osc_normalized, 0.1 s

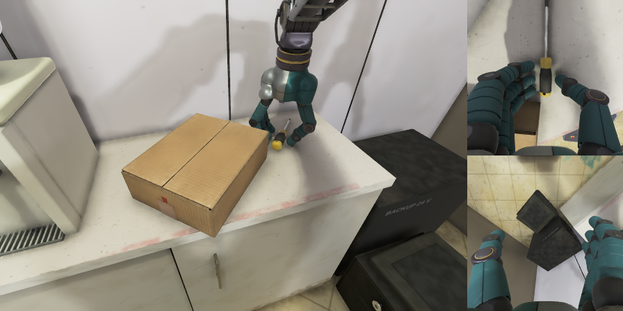R 748 82 294, 0 0 -100, 0 100 0, 202, tips 0 -119 232, 37 116 235, 0 116 235, -37 116 235. L 875 613 31, 8 5 -100, 9 -100 -4, 48, tips 0 40 232, 37 -37 235, 0 -37 235, -37 -37 235. Camera 264 452 449, 68 37 -63, 47 -88 -1

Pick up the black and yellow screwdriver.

[0.000, 0.000, 0.000, 0.000, 0.000, 0.000, -1.00, 0.000, 0.000, 0.000, 0.000, 0.000, 0.000, 0.000, 0.000, 0.000, 0.000, 0.000, 0.000, 0.000, 0.000, 0.000, 0.000, 0.000, 0.000, 0.62, 0.000, -0.006, 0.000, 0.000, 0.007, 0.000, 0.000, 0.007, 0.000, 0.000, 0.008, 0.000]
